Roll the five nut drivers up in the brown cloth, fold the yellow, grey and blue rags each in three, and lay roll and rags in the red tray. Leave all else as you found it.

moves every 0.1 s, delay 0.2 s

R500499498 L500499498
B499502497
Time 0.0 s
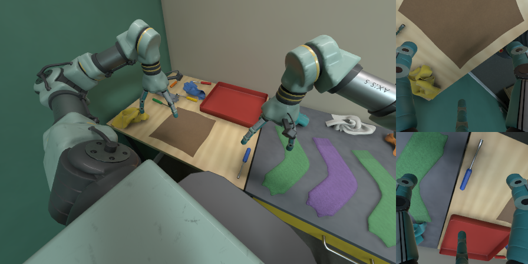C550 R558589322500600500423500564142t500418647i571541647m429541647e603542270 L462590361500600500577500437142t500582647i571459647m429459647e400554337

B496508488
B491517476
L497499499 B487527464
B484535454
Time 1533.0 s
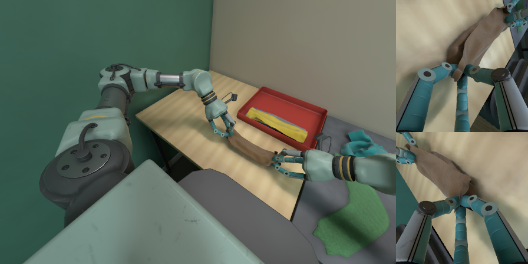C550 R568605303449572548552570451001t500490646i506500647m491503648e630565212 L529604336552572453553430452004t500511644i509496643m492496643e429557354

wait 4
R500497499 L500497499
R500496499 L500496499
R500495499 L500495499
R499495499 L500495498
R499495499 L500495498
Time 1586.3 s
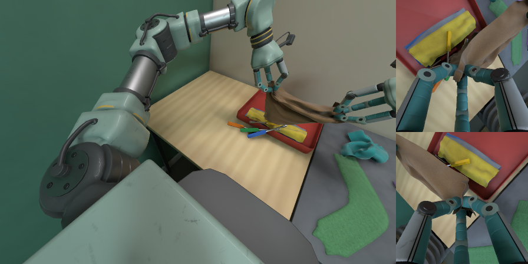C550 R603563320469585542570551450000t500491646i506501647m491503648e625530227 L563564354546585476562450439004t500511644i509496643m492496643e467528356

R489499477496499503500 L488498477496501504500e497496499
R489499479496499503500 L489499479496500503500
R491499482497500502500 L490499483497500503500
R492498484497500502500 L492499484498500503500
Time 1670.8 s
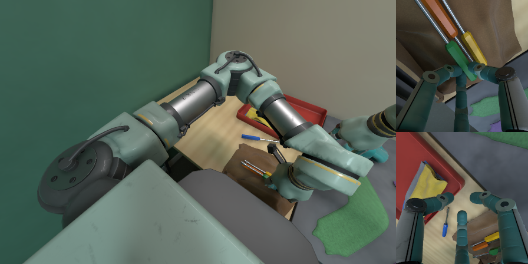C550 R611595319505595530451529418030t500476647i520511647m480512647e631541235 L565610288516597515564478574007t500520646i505495646m494495646e523544340

L500508500
L500506501
L500505501
L500503502
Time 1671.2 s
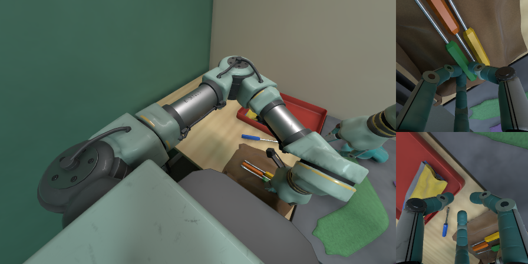C550 R611595319505595530451529418030t500476647i520511647m480512647e631541235 L565614287517597515562478575007t500520646i505495646m494495646e524547340

hold
hold
L499499500
hold
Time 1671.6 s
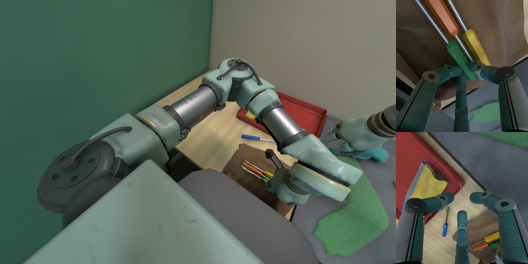C550 R611595319505595530451529418030t500476647i520511647m480512647e631541235 L566616288517597515562478575007t500520646i505495646m494495646e524548340

hold
Lt500489495i488509490m513509490
Lt500494498i498504496m503503496
Lt500499500i509497499m491497499
Lt500502501i513495501m487495501
Li513496501m487495501
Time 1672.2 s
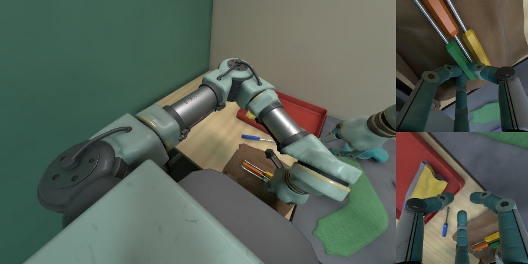C550 R611595319505595530451529418030t500476647i520511647m480512647e631541235 L566616288517597515562478575008t500520646i506494646m494495646e524548340

Lt500502500i510496501m491496501
Lt500501500i504499500m497498500
Li500500501
Li499500500
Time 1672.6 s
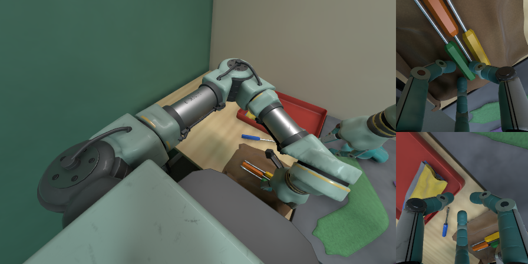C550 R611595319505595530451529418030t500476647i520511647m480512647e631541235 L566616288517597515562478575027t500521647i519490646m482490646e524548340

Li499500500
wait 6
L498499501
hold
hold
hold
L498494499t500502500i502499500m498499500
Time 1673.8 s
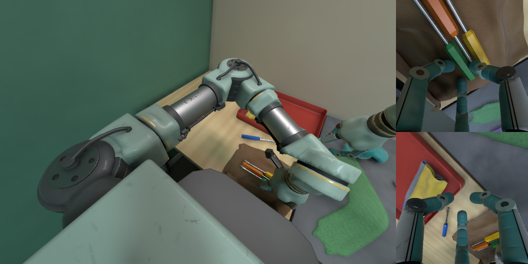C550 R611595319505595530451529418030t500476647i520511647m480512647e631541235 L566616288517597515562477575028t500522647i519489647m481489646e524548340

L498490499
L498485499t500502500
L498484499
L497484502500499500500
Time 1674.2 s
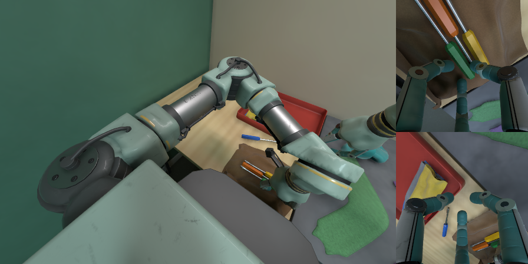C550 R611595319505595530451529418030t500476647i520511647m480512647e631541235 L566614288517597516562477575031t500524647i520488647m479488646e524547340

L497485507500498500500
L496487515501495500500
L495489522501493500500
L494491528501491500500
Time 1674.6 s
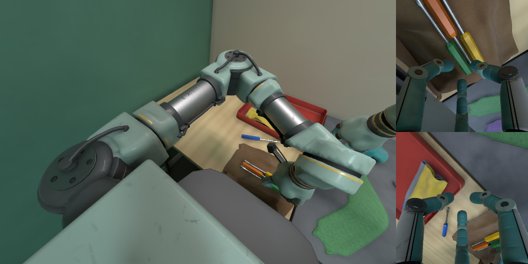C550 R611595319505595531451529418030t500476647i520511647m480512647e631541235 L565608290516597516561477576032t500524647i521488647m479488647e523544341

L494492531501491500500
L494492533501491500500
L494492533502491500500
L494492532502491499500
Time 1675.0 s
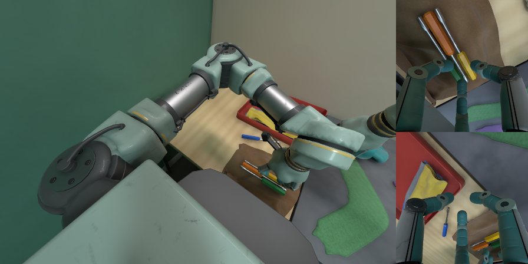C550 R611595319505595530451529418030t500476647i520511647m480512647e631541235 L563606300515597519553476582032t500524647i521488647m479488647e517541345

L495493532502491499500
L496494531501491500500
L497496530501491500500
L498498529501491500500
